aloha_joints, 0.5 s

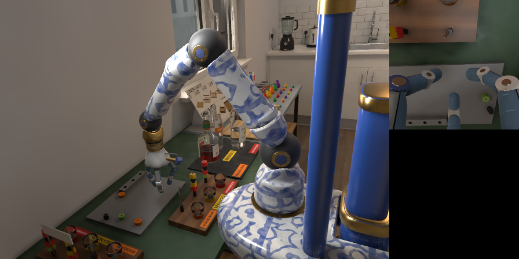R joints -18 27 -16 115 10 39 -65, 469 32 132, 0 -1 -100, 50 87 -1, 41, tips 0 -29 147, 24 14 147, -25 14 147. Torso joints 535. Base. Camera -103 709 707, 48 -79 -39, -87 -48 -9
[-0.314, 0.463, -0.277, 2.014, 0.181, 0.689, -1.127, 0.29, 0.000, -0.029, 0.147, 0.024, 0.014, 0.147, -0.025, 0.014, 0.147, 0.535, 0.000, 0.000, 0.000]

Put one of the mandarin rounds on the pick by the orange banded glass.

[-0.425, 0.708, -0.218, 1.761, 0.212, 0.689, -0.950, 0.29, 0.000, -0.029, 0.147, 0.025, 0.014, 0.147, -0.025, 0.014, 0.147, 0.535, 0.000, 0.000, 0.000]
